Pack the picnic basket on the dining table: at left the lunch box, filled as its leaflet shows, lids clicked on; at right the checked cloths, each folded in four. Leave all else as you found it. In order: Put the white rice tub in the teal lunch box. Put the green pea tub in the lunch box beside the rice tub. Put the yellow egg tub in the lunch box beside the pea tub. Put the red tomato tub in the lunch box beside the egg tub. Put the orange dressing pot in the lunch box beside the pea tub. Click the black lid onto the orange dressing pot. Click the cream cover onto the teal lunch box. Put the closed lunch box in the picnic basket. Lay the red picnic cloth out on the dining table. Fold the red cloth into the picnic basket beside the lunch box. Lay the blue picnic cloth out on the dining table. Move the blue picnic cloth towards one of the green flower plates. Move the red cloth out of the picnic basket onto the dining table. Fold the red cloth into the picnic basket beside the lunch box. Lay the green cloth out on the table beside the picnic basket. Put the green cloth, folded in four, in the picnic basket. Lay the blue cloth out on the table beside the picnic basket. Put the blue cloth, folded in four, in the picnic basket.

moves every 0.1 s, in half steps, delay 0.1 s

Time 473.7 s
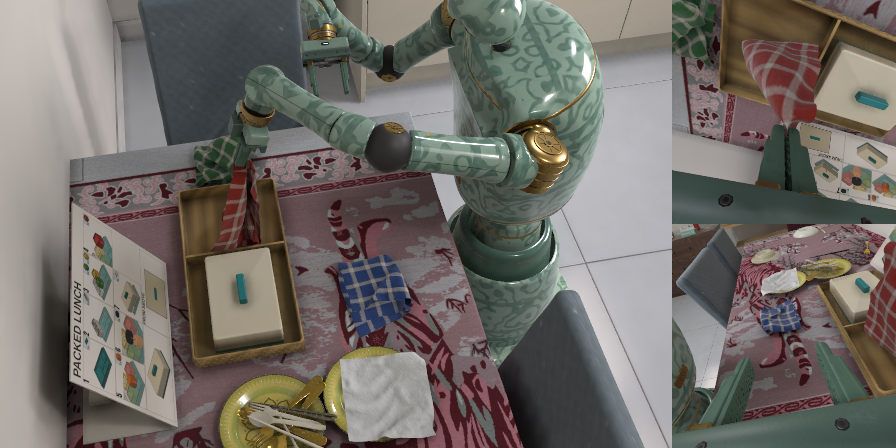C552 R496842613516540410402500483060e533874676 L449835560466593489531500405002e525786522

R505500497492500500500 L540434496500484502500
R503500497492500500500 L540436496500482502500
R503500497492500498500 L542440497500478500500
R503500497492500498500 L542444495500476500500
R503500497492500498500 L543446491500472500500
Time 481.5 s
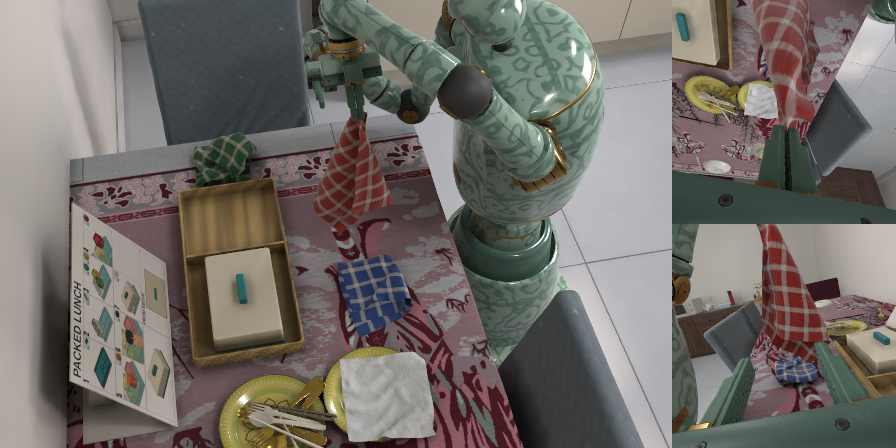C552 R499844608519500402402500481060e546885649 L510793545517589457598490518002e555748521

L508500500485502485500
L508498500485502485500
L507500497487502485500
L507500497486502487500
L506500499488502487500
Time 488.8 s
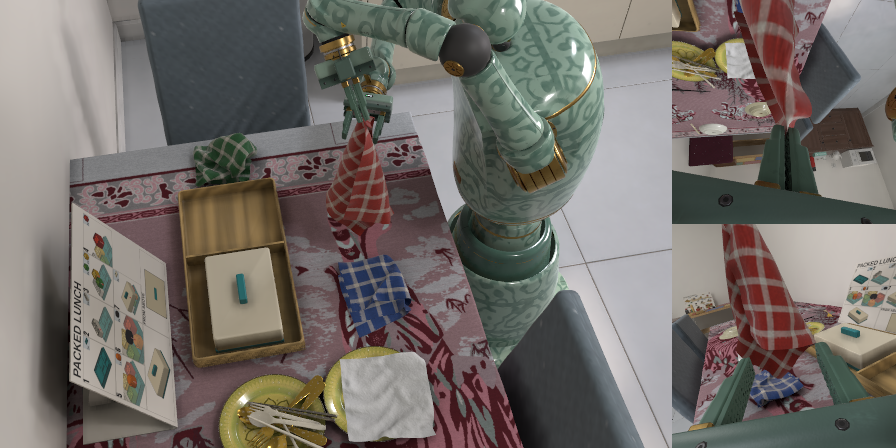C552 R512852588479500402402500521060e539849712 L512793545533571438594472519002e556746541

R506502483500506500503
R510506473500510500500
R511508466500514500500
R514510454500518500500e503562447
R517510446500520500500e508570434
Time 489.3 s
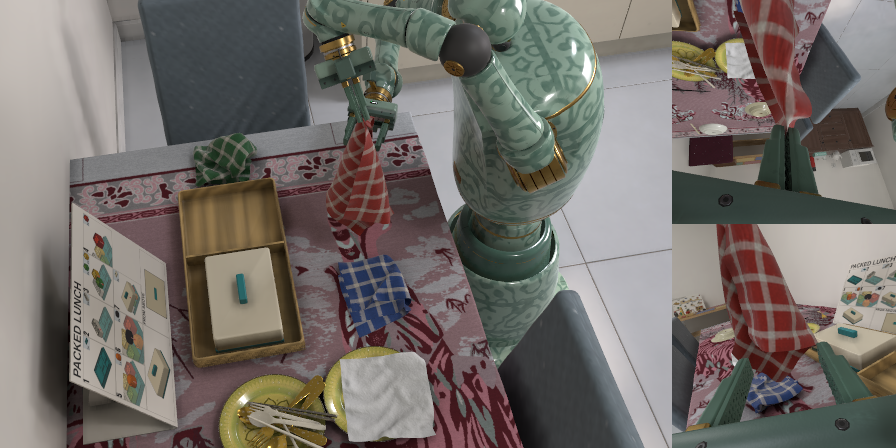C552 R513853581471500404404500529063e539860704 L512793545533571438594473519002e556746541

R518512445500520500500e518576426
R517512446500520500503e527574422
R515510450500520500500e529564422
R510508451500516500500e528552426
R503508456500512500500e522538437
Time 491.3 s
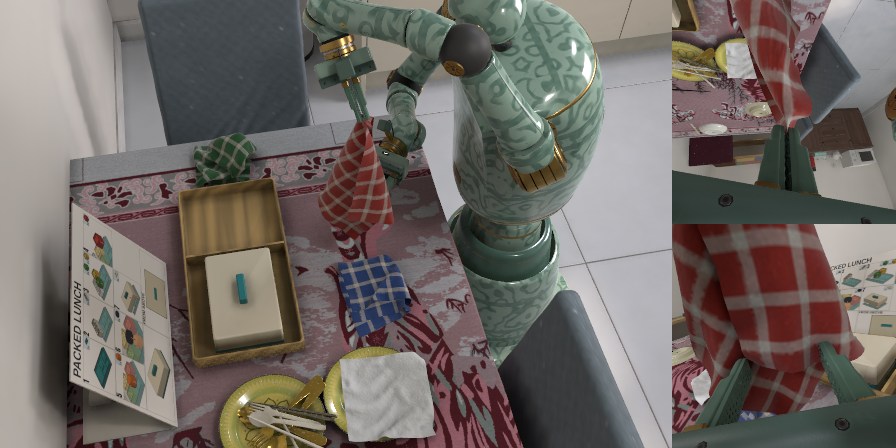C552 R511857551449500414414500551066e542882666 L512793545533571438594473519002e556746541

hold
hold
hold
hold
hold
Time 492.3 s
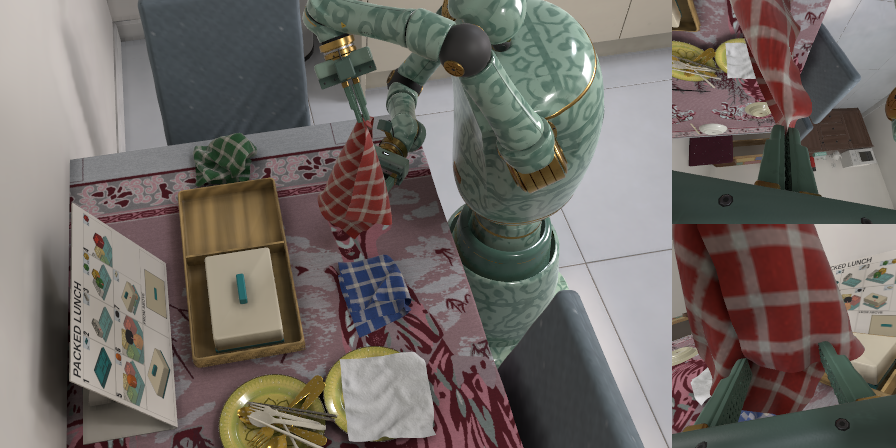C552 R511857551449500414414500551066e542882666 L512793545533571438594472519002e556746541

hold
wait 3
R500500500500500500490
R498498500500500500490
R494498499500500500490
R493498496
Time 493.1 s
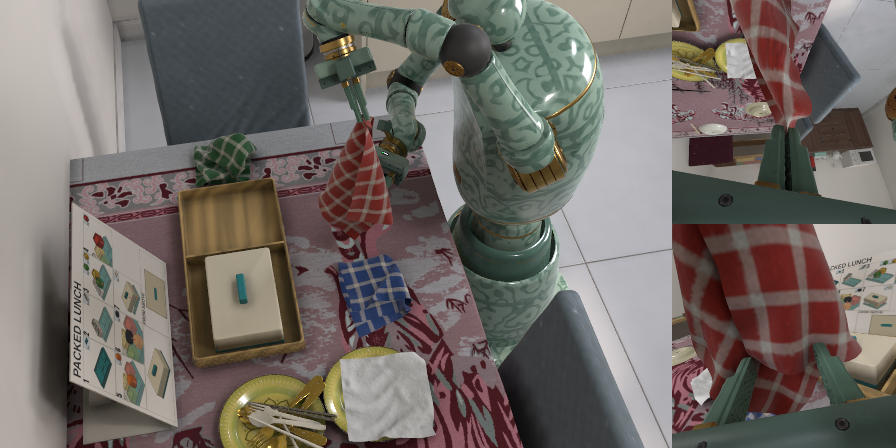C552 R511857551449500414414500551056e541882666 L512793545533571438594473519002e556746541

R491496494
R492496490
R494498491
R497500493
hold
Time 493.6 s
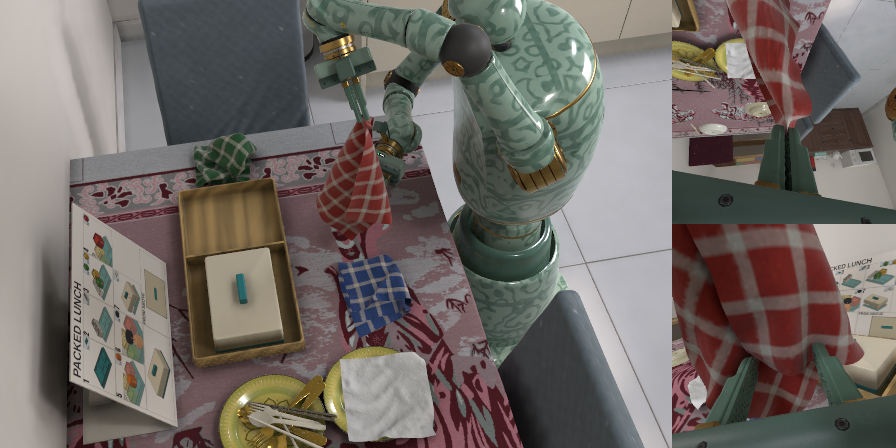C552 R509857549449500414414500551054e540881664 L512793545533571438594473519002e556746541

hold
hold
hold
hold
hold
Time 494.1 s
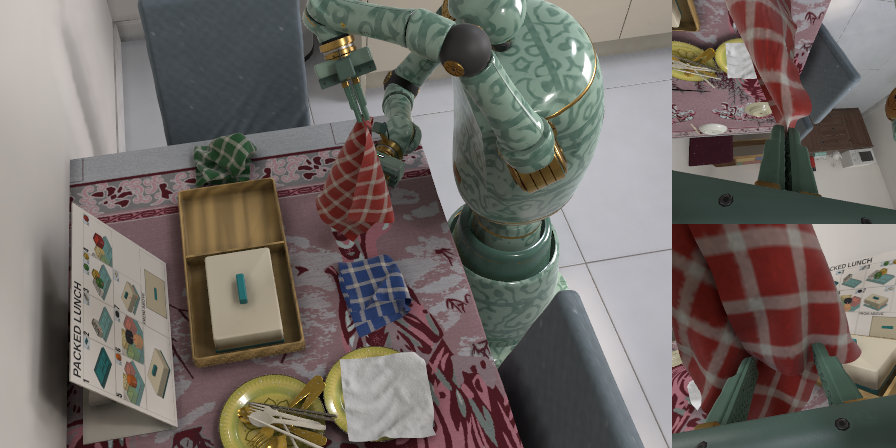C552 R509857549449500414414500551054e540881664 L512793545533571438594472519002e556746541

hold
hold
hold
hold
hold
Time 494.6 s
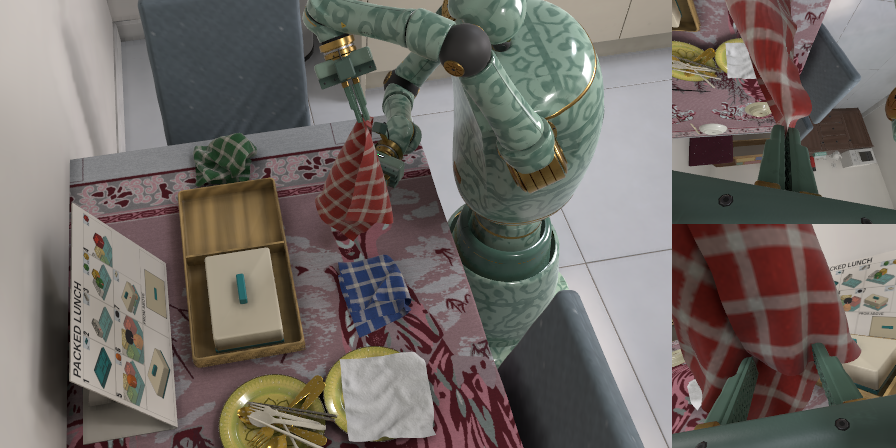C552 R509857549449500414414500551054e540881664 L512793545533571438594472519002e556746541

hold
hold
hold
hold
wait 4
R500498498500500500490
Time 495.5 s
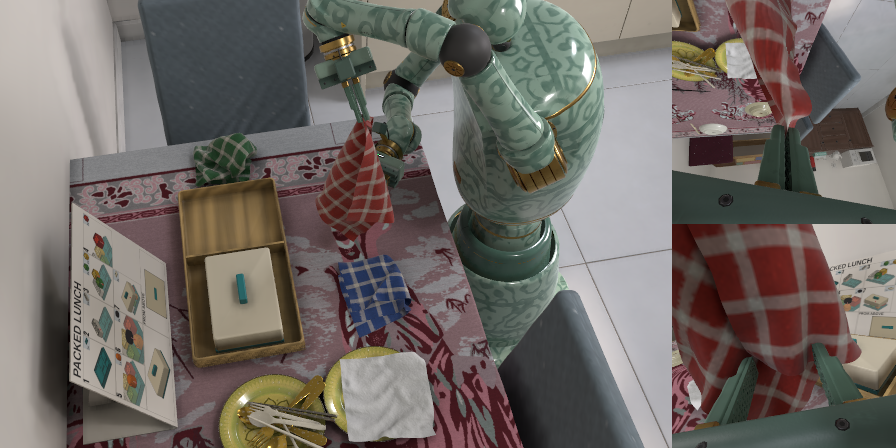C552 R509857549449500414414500551054e540881664 L512793545533571438594472519002e556746541

R500498498500500500490
R500500498500500500493
R500500498500500500490
R502498498500500500492
R502498498500500500490
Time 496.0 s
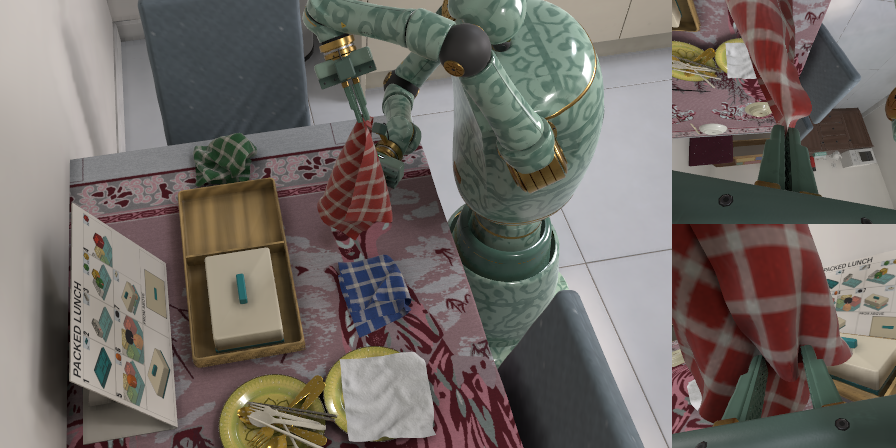C552 R509857548449500414414500551029e540881664 L512793545533571438594472519002e556746541

R501500496
R501500496500500500490
hold
R500498498500500500494
hold
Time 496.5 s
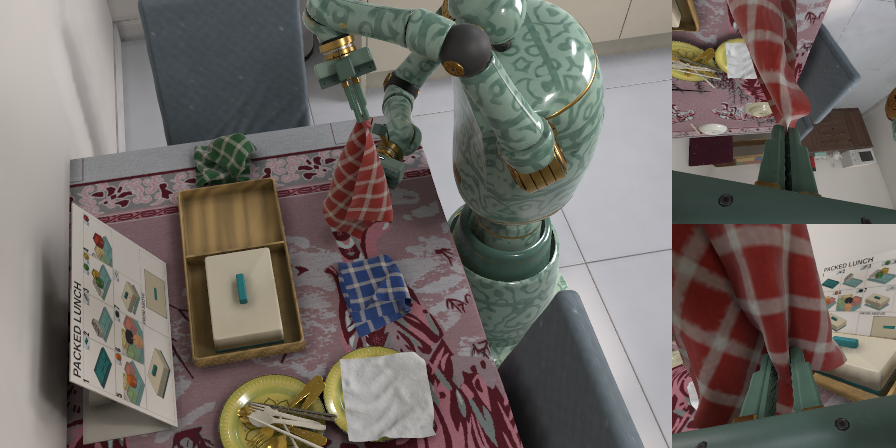C552 R509857547449500414414500551006e539881663 L512793545533571438594472519002e556746541

R500500498500500500495
R500500498
hold
R500498498
hold
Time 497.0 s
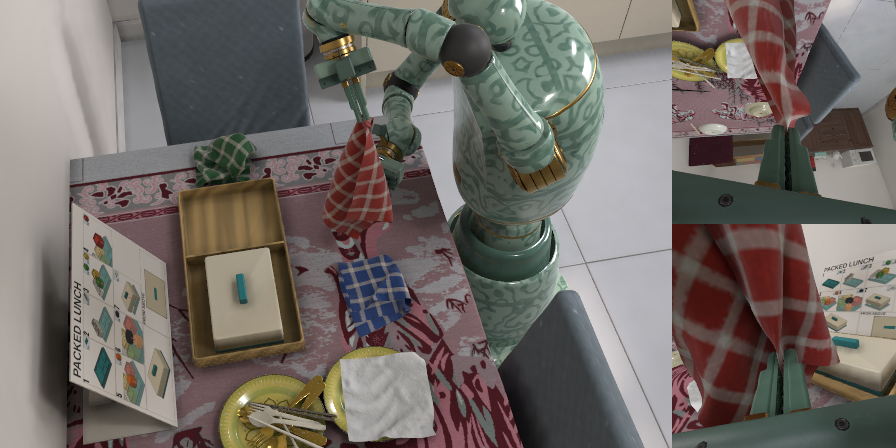C552 R508857547449500414414500551003e539881662 L512793545533571438594472519002e556746541

hold
hold
hold
hold
R502500500
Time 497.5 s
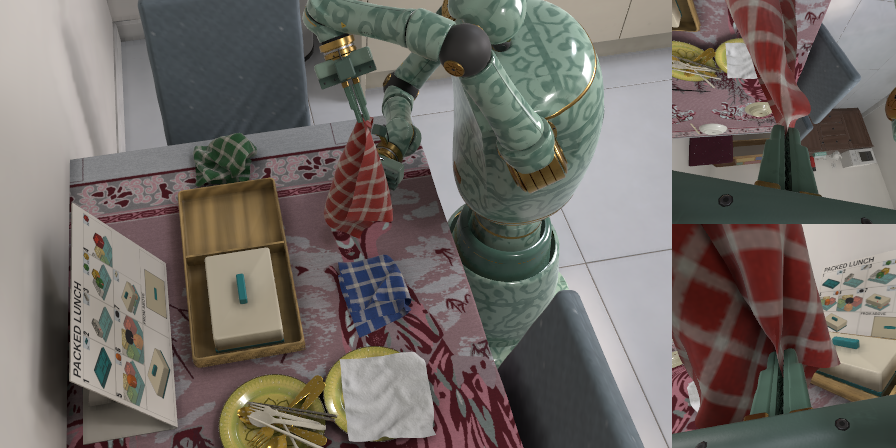C552 R508857547449500414414500551003e539881662 L512793545533571438594472519002e556746541

hold
hold
hold
hold
hold
R499496506502498500500 L500500500502500500500
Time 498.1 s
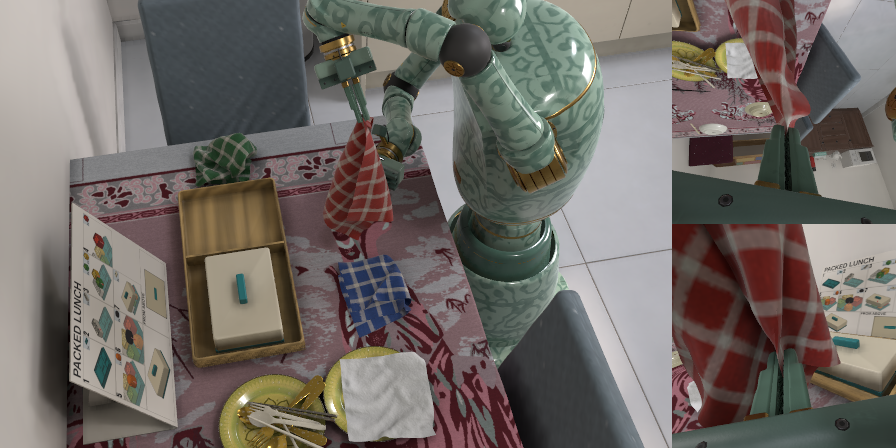C552 R509857547449500414414500551003e539881662 L512793545533571438594472519002e556746541

R498494512504496499500 L500500500503500503500
R494492519507494497500 L498500502505498503500
R493490523507490497500 L498500502505498503500
R489488530511488496500 L496500499505498503500
R486486538513486495500 L496500499507500506500
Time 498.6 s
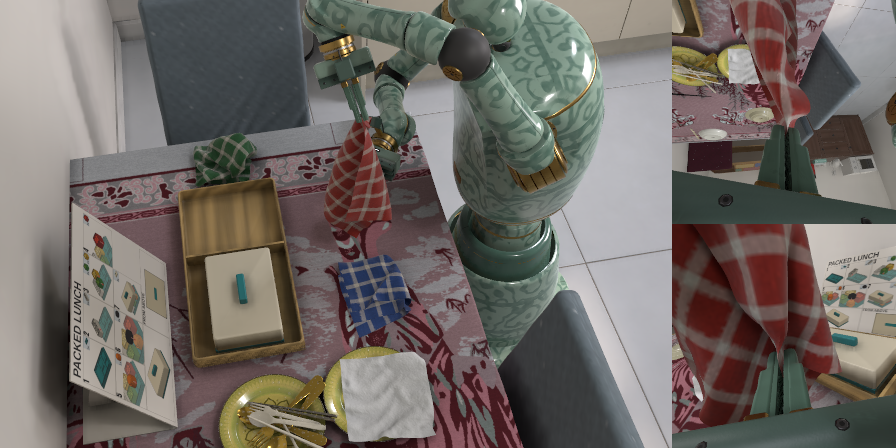C552 R507855552455506411410499545003e530875670 L512794545532575442595474519002e555746538

R484482546515482495500 L494500501510500508500
R485480550515480495500 L494502501510498508500
R483480552518478494500 L494502501511498506500
R483480552520478494500 L494504501511498506500
R483480550520480494500 L491504502512498509500
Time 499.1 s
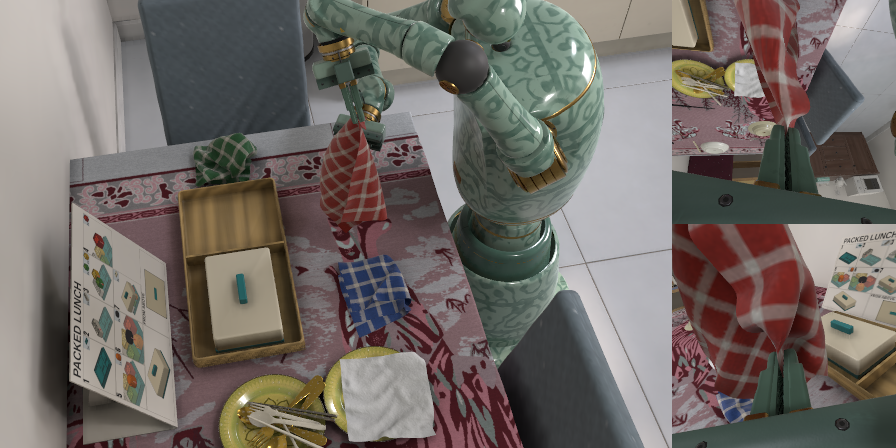C552 R502851566472523407404498528003e515849688 L510794545527582449596479518002e554748530

R482480547522482494500e475382552 L490506500512498509500
R480480545521482496500e483380541 L488508499510498508500e483518464
R481480543521482496500 L487512501510498508500e483520466
R479480543523484497500 L485514501510498508500e484520470
R480480539523486499500 L485514501510498508500
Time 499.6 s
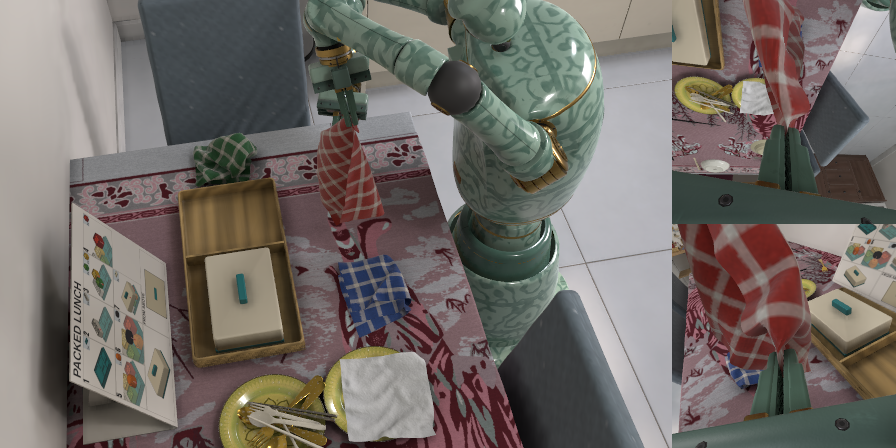C552 R497846578488542410401499512003e512817699 L506797545521589459597485518002e550752521

R490482518518488500500e502494502 L489512502509500506500
R494488511515492499500e505588495 L491508502505500503500
R492494521511496498500e512622490 L491506502503500503500
R489494524508496500500e514602484 L494506501503498503500
R490494520508496500500e509582475 L496506499503498503500
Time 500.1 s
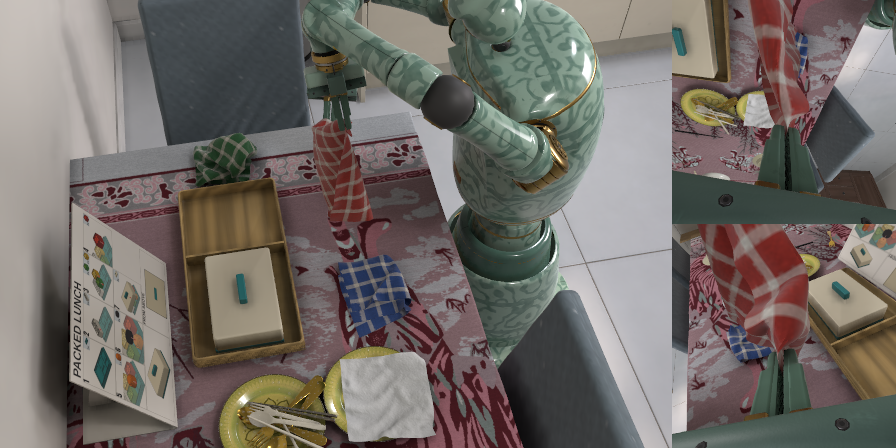C552 R494843584495553415400498505003e514832698 L503800546518591464598487518002e547755517

R485492523515494499500e501542478 L492508498507500506500
R481488531521490498500e489504483 L485512501509498508500
R478484534523488499500e483478486 L483518503510498508500
R478484534524488501500e480464488 L481520502510498508500
R479484530526490501500 L481520502509498506500
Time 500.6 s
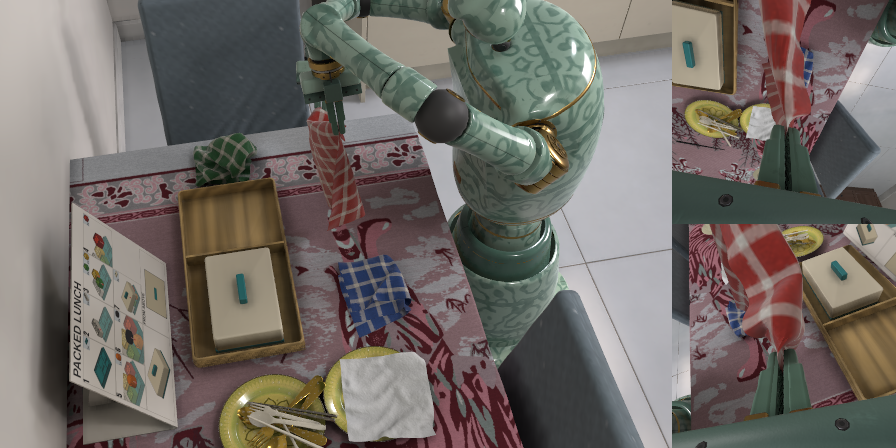C552 R489840592502567426400499496003e512833694 L499804546513595471598492518002e544760512

R480484528526492501500e477458483 L483522503507498506500
R480486526526492501500e478470477 L483524503507500506500
R481486524528492502500e479466475 L482524500507500506500
R481486521528494504500 L482524500507498506500
R479488520528496504500 L484524501507498506500
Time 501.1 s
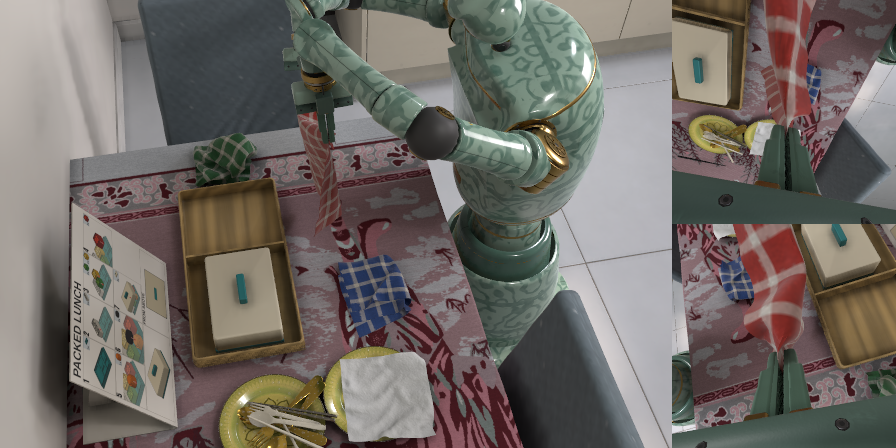C552 R483836599505583445401499489003e506823689 L494810547509597478598495519002e541766508

R479488520528496504500e482468470 L484526501505500505500
R479488520527494506500e484470470 L482528500505500505500
R482488519527494506500e485462472 L481526502505500505500
R481488521528496504500 L484526501505498505500
R482488519526496503500 L485524501505498505500
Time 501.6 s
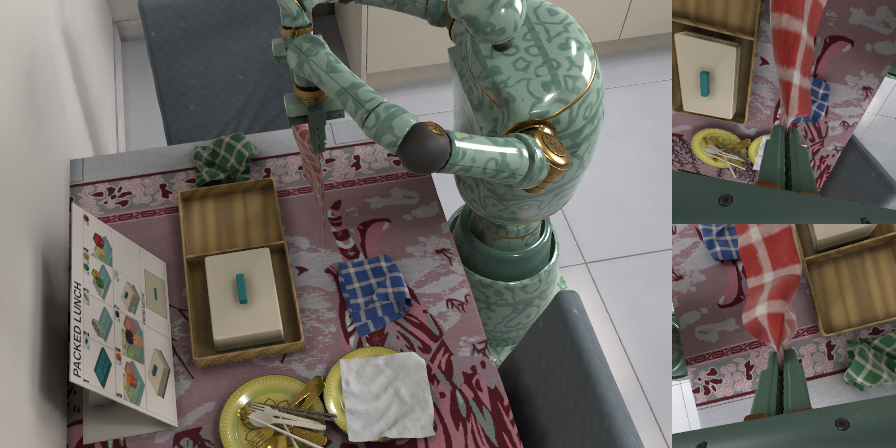C552 R477833605504595468401499485003e502813682 L489818547506598483598498519002e537772505

R485488515522496505500 L485520501505500505500
R487490514518496504500 L487516501503500503500
R489492512516496503500 L489514502503500503500
R492494510512498502500 L494512501
R494496507510498502500 L496508499502500502500
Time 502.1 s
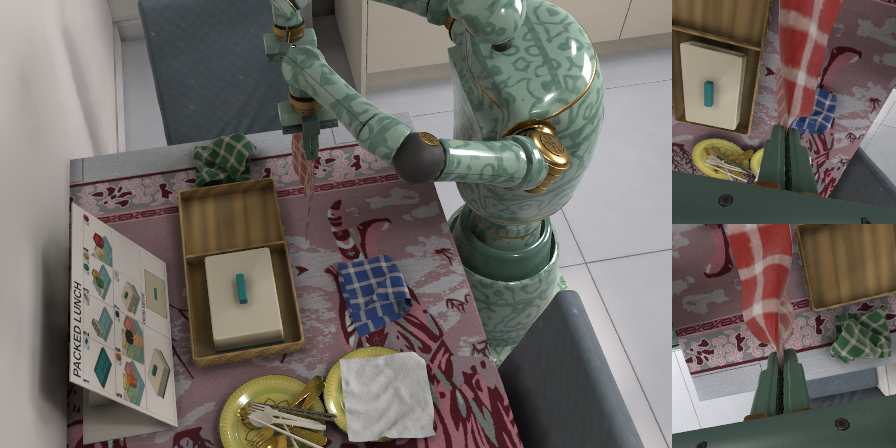C552 R474831609503599484402499481003e501805678 L486823547503599486598500519002e536776504

R499496504
hold
hold
hold
hold
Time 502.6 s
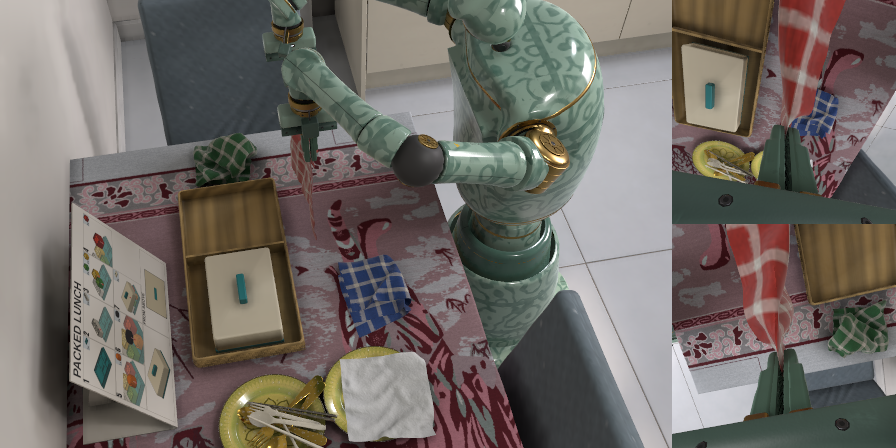C552 R473831609502599486402500481003e501804678 L485823547502599487598500519002e535777503

hold
hold
hold
hold
hold
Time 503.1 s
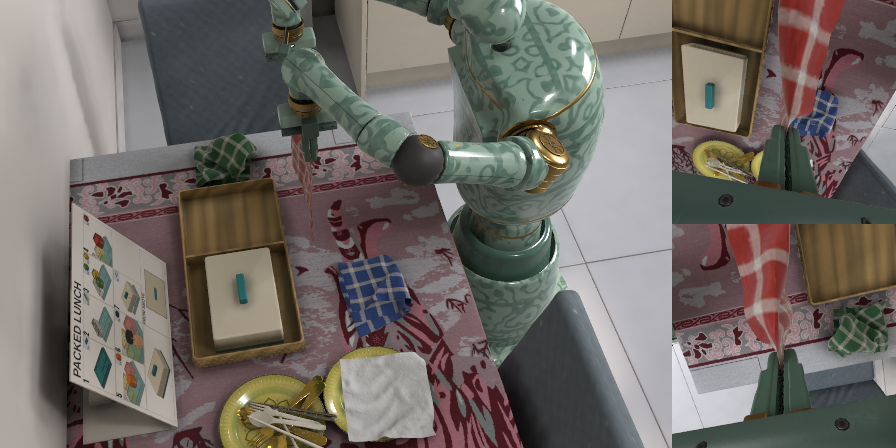C552 R473831609502599486402500481003e501804678 L485823547503599487598500519002e536777503

hold
hold
hold
hold
hold
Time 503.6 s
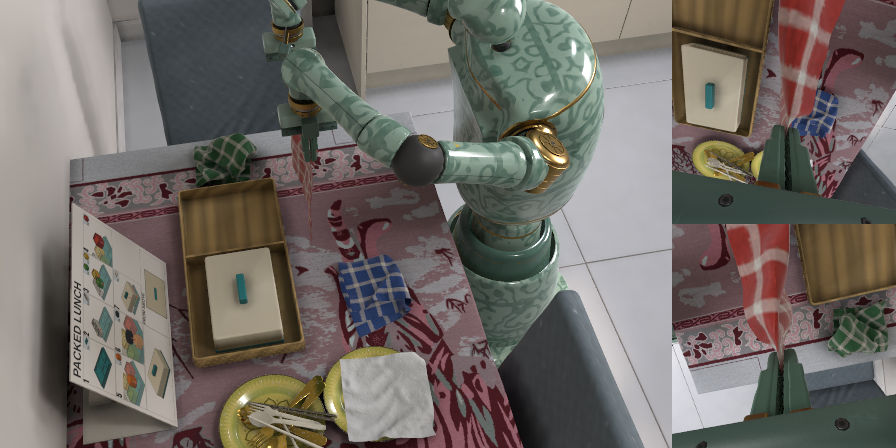C552 R473831609502599486402500481003e501804678 L485823547503599487598500519002e536777503

hold
hold
hold
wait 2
R498506500 L496506499
R492514498 L492514498
